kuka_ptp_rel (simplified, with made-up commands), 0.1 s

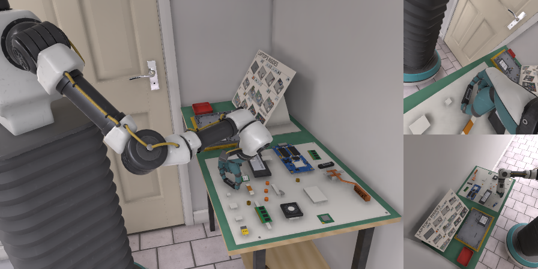R joints 14 39 76 75 -91 -88, 395 -403 19, 0 0 -100, 17 99 0, 33, tips 15 13 124, 15 79 125, 7 44 64, -10 41 57, -21 41 52. Torso joints 436. Base. Camera -252 -979 642, 61 65 -46, 70 -71 -7

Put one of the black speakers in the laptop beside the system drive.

PTP_REL {A1 -0.18, A2 0.79, A3 2.60, A4 0.88, A5 -0.60, A6 2.39}
GRIP(18.0)
